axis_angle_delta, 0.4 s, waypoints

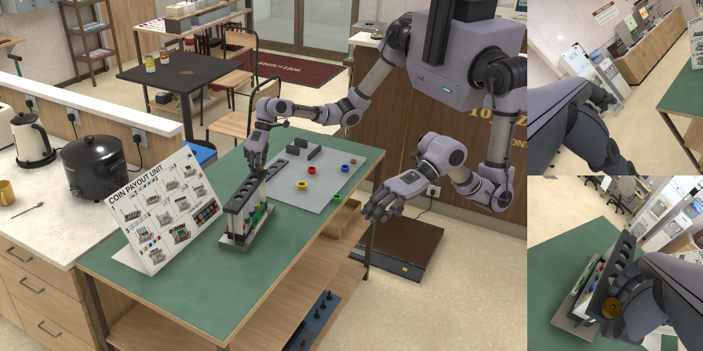R 558 -315 204, 0 -2 -100, 78 63 -2, 36, tips 15 21 124, 23 72 125, 5 72 125, -11 40 66, -27 37 59. L 470 293 367, 34 -3 -94, -94 -3 -33, 96, tips 15 12 123, 26 -105 124, 5 -106 125, -16 -106 122, -40 -102 103. Base. Camera 1145 1071 1116, -34 -78 -53, -91 41 -3

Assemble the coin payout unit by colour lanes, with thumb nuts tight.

right position: 0.1 -0.1 0.1; rotation: 0.02 0.01 1.00 48.6; gripper: 3.6; thumb: 0.0 0.0 0.0; index: 0.0 0.0 0.0; middle: 0.0 -0.1 0.0; ring: 0.0 0.0 0.0; little: 0.0 0.0 -0.1
left position: 0.0 0.0 0.0
base: 0.0 0.0 0.0
